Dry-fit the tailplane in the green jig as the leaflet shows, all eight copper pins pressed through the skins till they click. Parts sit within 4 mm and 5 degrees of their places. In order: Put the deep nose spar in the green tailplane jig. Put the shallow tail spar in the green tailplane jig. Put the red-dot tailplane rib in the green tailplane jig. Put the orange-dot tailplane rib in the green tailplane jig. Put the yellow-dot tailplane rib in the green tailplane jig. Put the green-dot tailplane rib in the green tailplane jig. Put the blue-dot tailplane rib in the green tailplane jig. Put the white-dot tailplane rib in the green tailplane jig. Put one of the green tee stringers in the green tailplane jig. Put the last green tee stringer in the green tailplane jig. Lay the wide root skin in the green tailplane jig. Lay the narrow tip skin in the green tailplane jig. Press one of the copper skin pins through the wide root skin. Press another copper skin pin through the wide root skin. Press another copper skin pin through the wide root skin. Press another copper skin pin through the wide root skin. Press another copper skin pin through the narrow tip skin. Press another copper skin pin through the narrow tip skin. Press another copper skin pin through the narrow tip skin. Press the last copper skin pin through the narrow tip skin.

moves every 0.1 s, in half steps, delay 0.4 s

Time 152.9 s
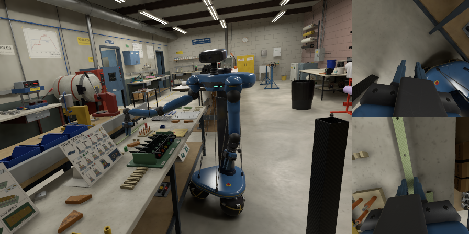C514 R369655728495598483404500527019e451605746 L573690594468594488467500594027e610664673

R500476500
R500490500
hold
hold
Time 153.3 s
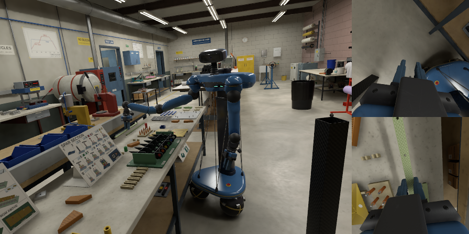C514 R369639728495598483404500527019e449600746 L573690594468594488467500594027e610663673

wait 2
B496498504
B486494517
B472488533
B460483547
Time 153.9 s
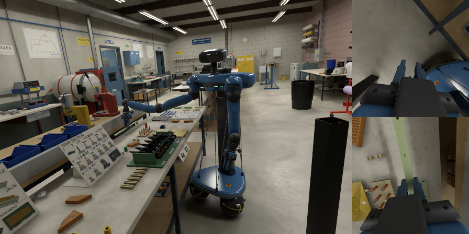C514 R369635728495598483404500527019e448599746 L573690594468594488467500594027e610663673

B453480555
B451479557
B456480552
R498504499 L498500499 B465484542
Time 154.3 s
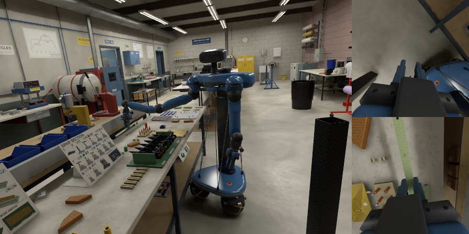C514 R371636721497599483403501522019e450599745 L581690598469594487462500592027e615663680

B479491527
B492497511
hold
hold
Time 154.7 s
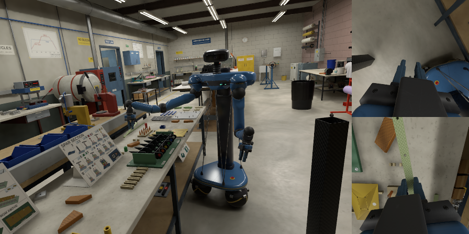C514 R384635708499598482400500506019e457599743 L612690621471594482447500585027e631663706

hold
hold
hold
hold
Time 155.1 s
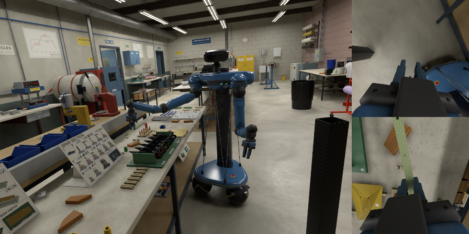C514 R388635704500598482400500501019e459599742 L619690628472594480443500582027e634663714

hold
hold
hold
R509496492
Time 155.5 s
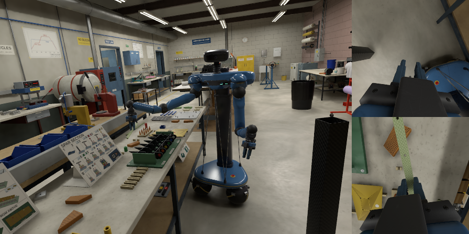C514 R387636704500598482400500501019e459599742 L619690628472594480443500582027e634663714

R518496476500502500500
R534494453500504500500
R550492435500506500500
R559492422500508500500
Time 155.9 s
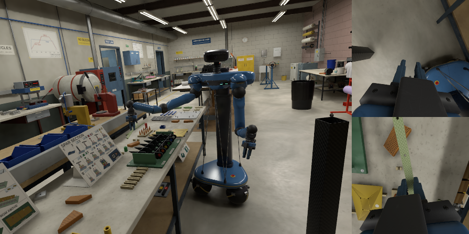C514 R387636704500598482400500501019e459599742 L619690628472594480443500582027e634663714

R564490416500508500500
R564488413500508500500
R564490413500508500500
R565490414498508499500
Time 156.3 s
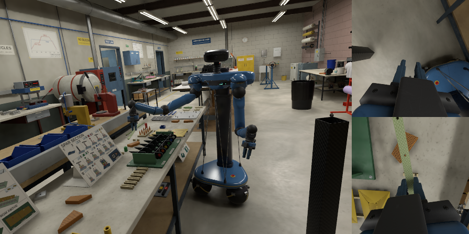C514 R394635694499598482400500504019e463603737 L619690628472594480443500582027e634663714

R565490414498508499500
R564490413500508500500
R564490413500508500500
R565490414500508500500
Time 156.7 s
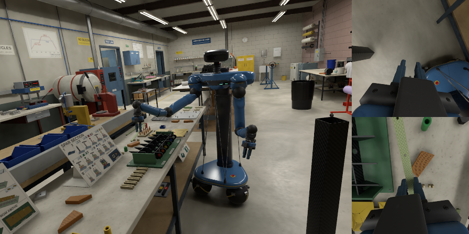C514 R408633675498598483401500510019e470606727 L619690628472594480443500582027e634663714

R565490414500508500500
R564490416500508500500
R565494418498508499500
R564502426497506500500
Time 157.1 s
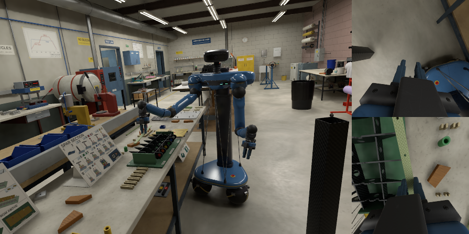C514 R422631656497598483401500517019e478605716 L619690628472594480443500582027e634663714

R560510438497506500500
R544512458
R530508477500502500500
R514504491
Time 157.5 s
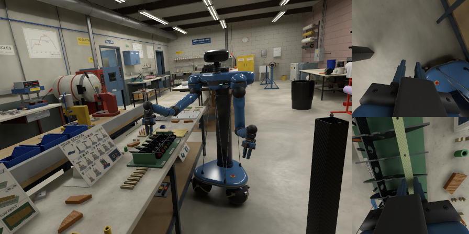C514 R437630637496599483403500523019e486599706 L619690628472594480443500582027e634663714

hold
hold
hold
hold
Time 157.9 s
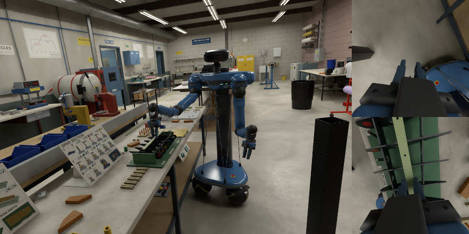C514 R447632627495598483404500527019e492598701 L619690628472594480443500582027e634663714

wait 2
R500504500
R500512500
R500524500
R498532499
R498532499
R500526500
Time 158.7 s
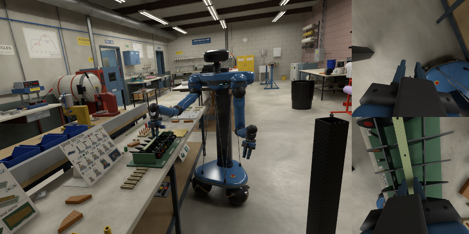C514 R447633627495598483404500527019e492598701 L619690628472594480443500582027e634663714

R502518501
R502512501
hold
hold
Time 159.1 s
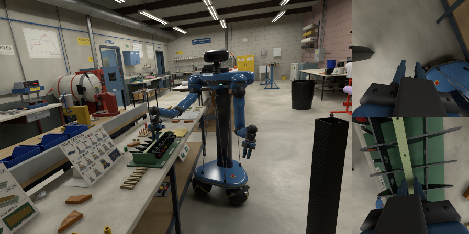C514 R447639627495598483404500526019e493600701 L619690628472594480443500582027e634663714

hold
hold
hold
R500500500
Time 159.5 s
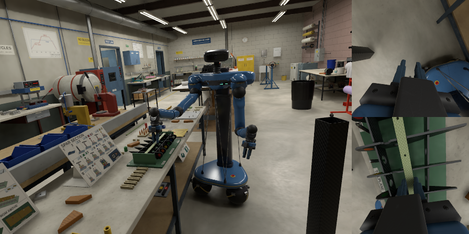C514 R447641627495598483404500526019e493601702 L619690628472594480443500582027e634663714

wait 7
R500500500500500500510
R500500500500500500507
hold
hold
hold
hold
hold
hold
R499494502
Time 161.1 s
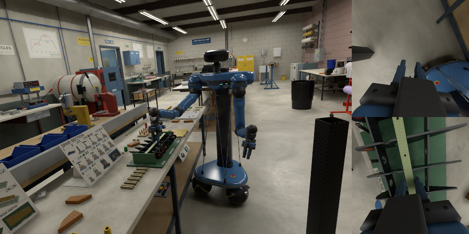C514 R447641627495598483404500526026e493601702 L619690628472594480443500582027e634663714

R500480503
R502464501
R502454501
R500452500
R500462500
R500476500
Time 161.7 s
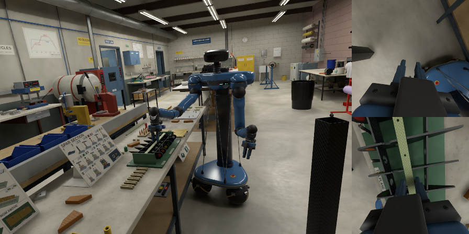C514 R447639627495598483404500527026e493601702 L619690628472594480443500582027e634663714

R500490500
R500496500
hold
hold
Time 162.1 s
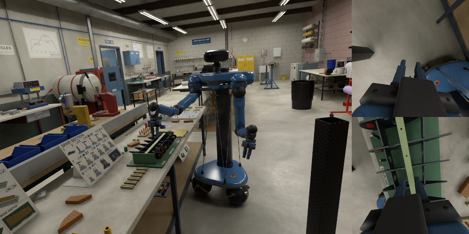C514 R447630627495598483404500526026e492596701 L619690628472594480443500582027e634663714

B500500499
B502501491
B505503478
B509505463
B513506451
B515506441
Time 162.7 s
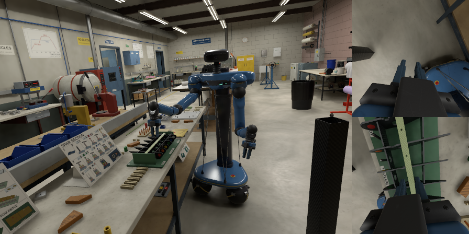C514 R447629627495598483404500527026e492596700 L619690628472594480443500582027e634663714

B517507434
B517508429
B517508428
B517508430
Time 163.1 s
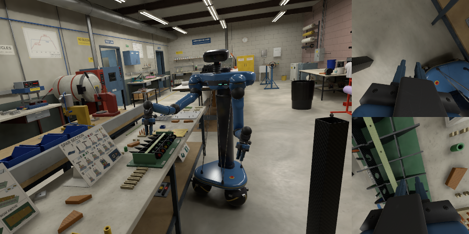C514 R431629642493598483408500538026e486596708 L602690621470594484454500589027e628663707

B516507436
B514506444
B511505455
B508504467
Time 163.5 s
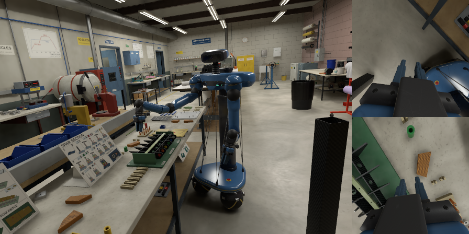C514 R407629672490598485418500557026e475596724 L569690616467594491474500597027e614663693

B504502482
hold
hold
hold
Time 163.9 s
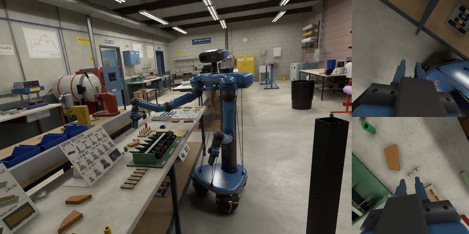C514 R394629697488598487428500570026e469596739 L545690616466594496490500599027e601663684

hold
hold
R498502513500498500504
R495502529502496501500
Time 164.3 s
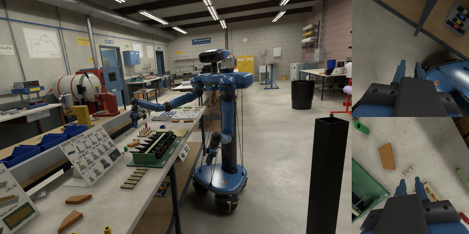C514 R393629701487598487430500571026e468596742 L543690616466594497492500600027e598663683

R492504554504492501500
R488506576506488502500
R484508593508486503500
R484510601509484502500
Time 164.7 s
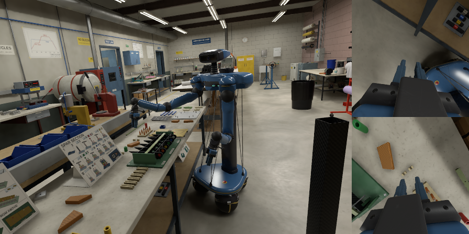C514 R392629703487598487429500570026e468596743 L543690616466594497492500600027e598663683

R483510602509484502500
R483508602510484503500
R484508601509484504500
R484510601508484503500
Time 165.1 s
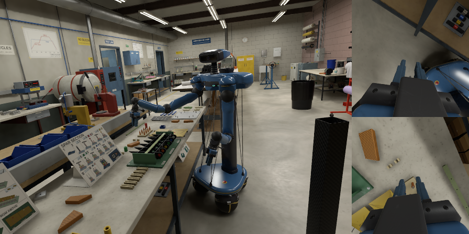C514 R390631720486599491423495563030e467602750 L543690616466594497492500600027e598663683

R481508601509484502500
R481508601510484503500
R481510601509484504500
R484510601508486503500
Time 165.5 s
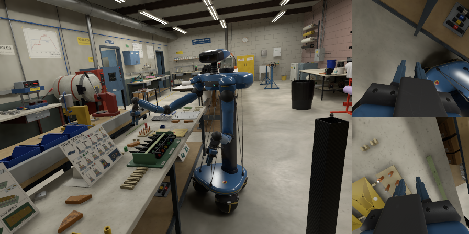C514 R386633742485599495416490553030e466607761 L543690616466594497492500600027e598663683

R484508601509486502500
R482508599510484503500
R481506594509484504500
R486506585508488503500
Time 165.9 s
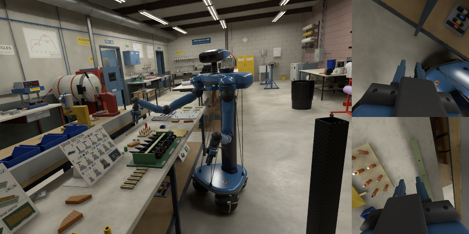C514 R382635764483599500410485541030e464609771 L543690616466594497492500600027e598663683

R490504563506492502500
R495502536504494501500
R498500516
hold
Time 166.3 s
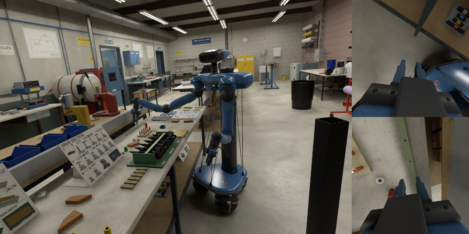C514 R378637786481598504406480529030e464609781 L543690616466594497492500600027e598663683

hold
hold
R500500500
hold
